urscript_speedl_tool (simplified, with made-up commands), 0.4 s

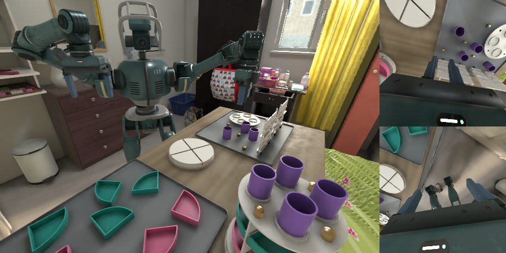R -331 173 571, 0 100 1, -100 0 -5, 110. L 209 212 643, 0 100 0, 59 0 81, 28. Base. Camera 1240, 1 46 89, 100 -2 0

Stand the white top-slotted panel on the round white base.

right: speedl(in_tool([0.000, 0.000, 0.000, 0.00, 0.00, 0.00]), a=5)
right: rq_move(0)
left: speedl(in_tool([-0.051, 0.035, 0.014, 0.00, 0.00, -0.70]), a=5)
left: rq_move(189)
set_base([0.000, 0.000, 0.000])
